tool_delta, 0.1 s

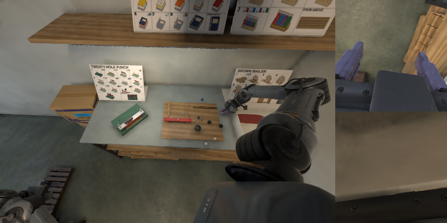R 464 795 488, -25 97 1, -7 0 -100, 15. L -537 660 -63, 0 100 0, 0 0 100, 94. Base. Camera 812, 0 85 53, 100 0 0

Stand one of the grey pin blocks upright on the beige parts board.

R499500494500501500485 L500500500 B500500500
